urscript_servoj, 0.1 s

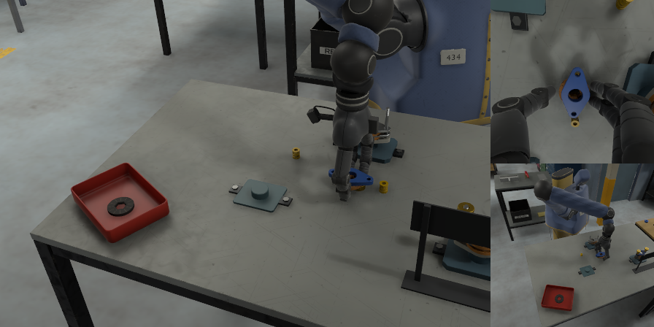R joints -9 134 13 119 -65 37 -8, 582 -490 23, 0 1 -100, -81 58 0, 61, tips 0 -41 177, 15 42 178, -15 42 178. Torso joints 371. Base. Camera 1473 -818 773, -80 10 -59, 19 98 -8
servoj([-0.1637, 2.3397, 0.2283, 2.0696, -1.1415, 0.6469, -0.1471])
rq_move(153)
set_thumb([0.000, -0.041, 0.177])
set_index([0.015, 0.042, 0.178])
set_middle([-0.015, 0.042, 0.178])
set_torso([0.371])
set_base([0.000, 0.000, 0.0000])

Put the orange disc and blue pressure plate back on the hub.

rq_move(178)
set_thumb([0.000, -0.032, 0.177])
set_index([0.015, 0.035, 0.178])
set_middle([-0.015, 0.035, 0.178])
set_base([0.000, 0.000, -0.0003])
